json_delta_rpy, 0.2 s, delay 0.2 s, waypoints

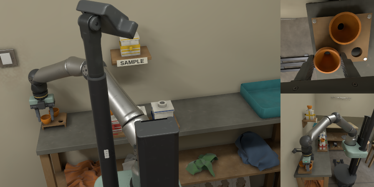R 534 437 53, 0 0 -100, 1 -100 0, 51. Base. Camera -904 127 936, 87 -10 -49, -14 -99 -6

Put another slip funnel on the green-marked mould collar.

{"arm": {"position": {"x": -2.8, "y": -19.8, "z": 40.0}, "rotation": {"roll": -0.2, "pitch": -0.5, "yaw": 0.2}, "grip": 0.38}, "base": {"forward": -0.1, "left": -0.2, "turn_left": 0.0}}
